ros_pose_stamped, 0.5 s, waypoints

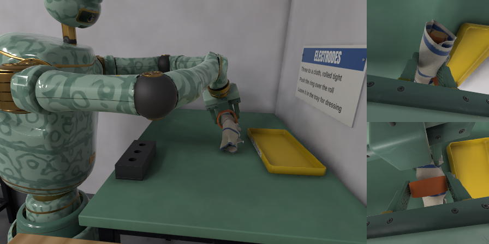R 633 15 951, 32 44 -84, 95 -11 31, 66. L 643 59 934, 27 -27 -93, 95 -11 30, 34. Base. Camera 457 -791 1184, 3 95 -30, 100 -2 3
right_pose: {position: {x: 0.6325, y: 0.0153, z: 0.9512}, orientation: {x: -0.689, y: -0.666, z: -0.283, w: 0.050}}
right_gripper: {position: 0.0664}
left_pose: {position: {x: 0.6428, y: 0.0595, z: 0.9344}, orientation: {x: 0.744, y: 0.640, z: 0.014, w: 0.191}}
left_gripper: {position: 0.0343}
base: {forward: 0.0000, left: 0.0000, turn_left: 0.000}

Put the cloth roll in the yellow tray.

right_pose: {position: {x: 0.7600, y: -0.0392, z: 0.9524}, orientation: {x: -0.623, y: -0.676, z: -0.386, w: -0.077}}
right_gripper: {position: 0.0518}
left_pose: {position: {x: 0.7721, y: 0.0066, z: 0.9397}, orientation: {x: 0.716, y: 0.605, z: 0.139, w: 0.319}}
left_gripper: {position: 0.0249}
base: {forward: 0.0000, left: -0.0001, turn_left: 0.000}
